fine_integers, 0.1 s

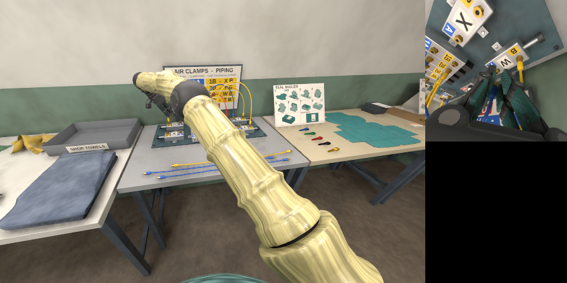R 1036 -30 149, 19 -44 -88, 92 40 -1, 13. Base. Head -18 34. Camera 134 -28 509, 78 -26 -57, -32 -95 0
103641,-2958,14920,14740,22582,-3864,1260,0,0,0,-3206,6010

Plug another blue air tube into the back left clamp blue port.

105978,-6797,14183,13804,23081,-3625,639,4,0,-2,-3198,6013
